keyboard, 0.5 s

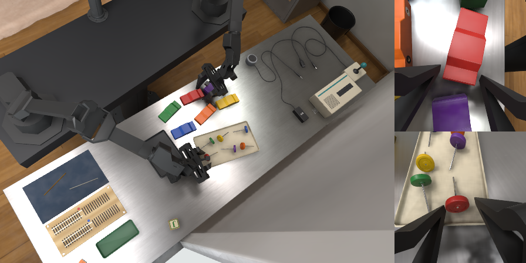R 199 1040 276, 59 73 35, 51 0 -86, 42. L 185 1045 570, -43 87 -23, -48 0 88, 56. Camera 1057, 15 93 35, 99 -16 0

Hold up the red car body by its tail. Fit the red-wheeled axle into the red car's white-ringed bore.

R> d1 w1 x17 L> f1 x27
